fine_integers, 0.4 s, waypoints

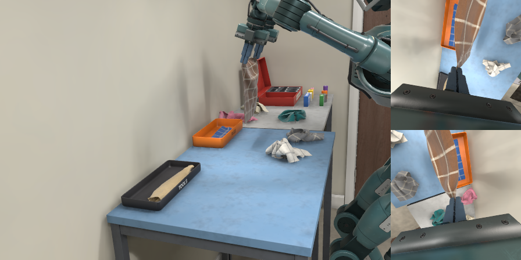R 531 -166 345, 33 -2 -94, 94 1 33, 2. L 525 39 351, 35 0 -94, -94 0 -35, 2. Base. Camera 124 1398 499, 40 -87 -28, -92 -40 -7
53090,-16605,34478,20254,20369,3298,180,52501,3946,35052,-20273,20321,-3621,174,0,0,0

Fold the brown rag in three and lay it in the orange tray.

53083,-16595,34462,20248,20378,3316,0,52470,3968,35060,-20274,20318,-3615,0,-8,-33,1
